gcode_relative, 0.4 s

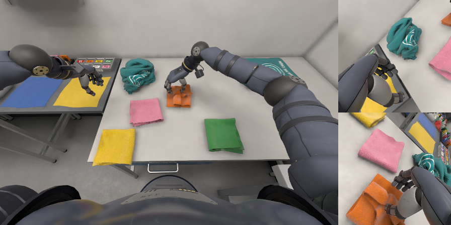R 581 -39 895, 1 -9 -100, -5 99 -9, 44, tips 15 18 124, 21 76 125, 4 76 125, -13 77 121, -28 79 109. L 505 310 993, 0 0 -100, -99 16 0, 44, tips 15 -17 124, 21 -76 125, 4 -76 125, -13 -76 122, -28 -79 109. Base. Head 0 56. Camera 121 0 1372, 56 0 -83, 0 -100 0

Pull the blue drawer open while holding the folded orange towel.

T1 G91 G1 X0.0 Y0.9 Z7.1 A0.6 B0.2 C-0.6 S46.8
T2 G91 G1 X0.0 Y0.0 Z0.0 A0.0 B0.0 C0.0 S44.1
